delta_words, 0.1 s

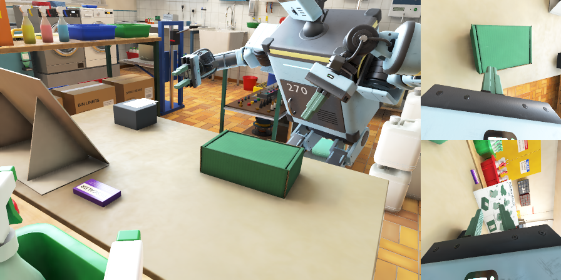R -104 228 1047, -45 16 -88, -14 -98 -11, 36. L 260 237 741, -47 88 -8, -63 -27 73, 0. Base. Camera 415, 2 39 92, 100 -5 0

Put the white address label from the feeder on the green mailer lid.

R left 9 down 6 away 21 tipleft 1 L right 0 B500500500
